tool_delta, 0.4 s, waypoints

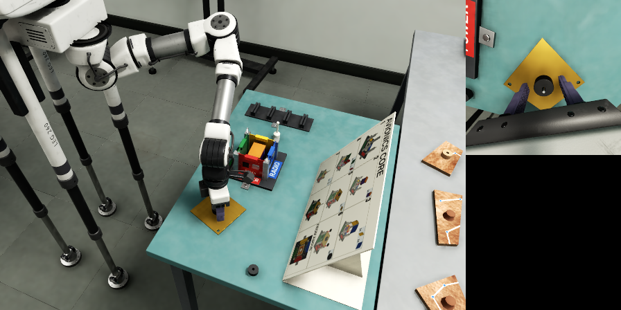R -47 867 614, 0 100 0, 23 0 -97, 60. Base. Camera 884, 0 73 69, 100 1 0

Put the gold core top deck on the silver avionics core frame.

R500500500500500500460 B500500500
